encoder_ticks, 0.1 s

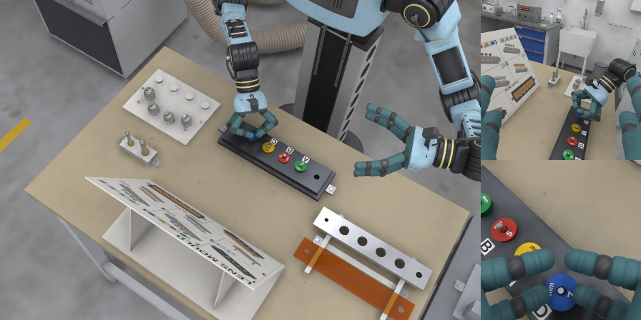R joints 2 14 -40 121 15 -71 87, 412 29 64, 45 50 -74, 74 -67 0, 6, tips 19 -12 106, 19 10 105, -19 18 110, -19 -17 110. L joints -4 36 36 111 -60 91 -137, 405 297 319, 35 -93 -13, -92 -36 14, 112, tips 19 66 131, 19 -66 131, -19 -66 131, -19 66 131. Torso joints 777. Base. Camera 992 407 1201, -39 -29 -87, -60 80 1
2073,2203,1598,3419,2217,1241,3043,6,19,-12,106,19,10,105,-19,18,110,-19,-17,110,2008,2461,2457,3314,1367,3079,489,112,19,66,131,19,-66,131,-19,-66,131,-19,66,131,777,0,0,2048

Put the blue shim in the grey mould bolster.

2102,2182,1590,3403,2214,1178,3050,6,19,-12,106,19,11,106,-19,10,105,-19,-9,105,2008,2461,2457,3313,1367,3079,489,112,19,66,131,19,-66,131,-19,-66,131,-19,66,131,777,0,0,2048
